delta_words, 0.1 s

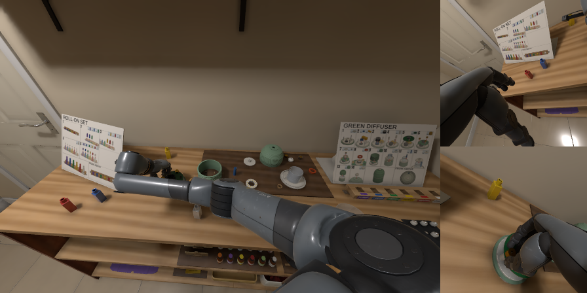R -270 550 464, 0 100 -1, 46 1 89, 14, tips 16 30 123, 25 62 125, 6 59 124, -13 42 57. L -548 320 72, -1 100 -1, 43 -1 -90, 96, tips 17 13 122, 29 -106 123, 6 -107 125, -18 -107 121. Base. Head -25 38. Camera 611, 0 62 79, 100 0 0

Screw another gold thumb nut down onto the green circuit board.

R right 0 open 3t500499500i500501500m500503500r500499501 B500500500 E501500
